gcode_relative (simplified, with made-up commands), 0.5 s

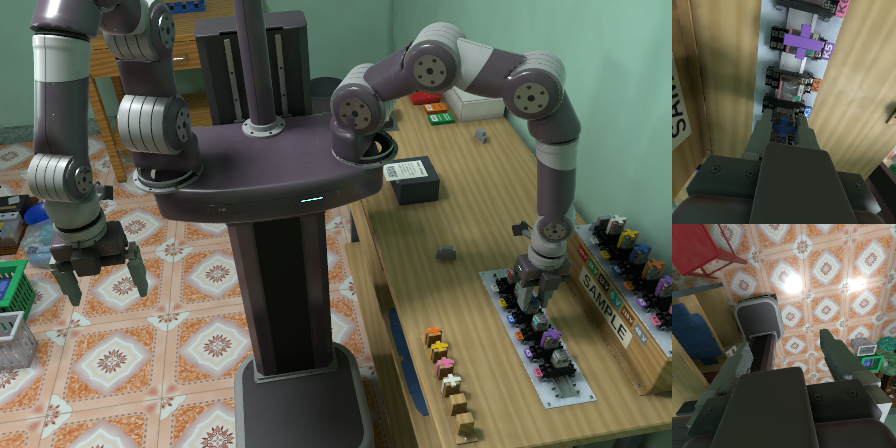R 306 -278 324, 0 0 -100, 0 -100 0, 94. L 250 511 68, 0 0 -100, 0 -100 0, 33. Base. Camera 985 2 985, -75 10 -65, 16 99 -3

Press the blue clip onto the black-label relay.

T1 G91 G1 X-1.1 Y-1.8 Z-0.1
T2 G91 G1 X-0.7 Y-1.1 Z-12.0 A0.0 B0.0 C0.0 S22.6
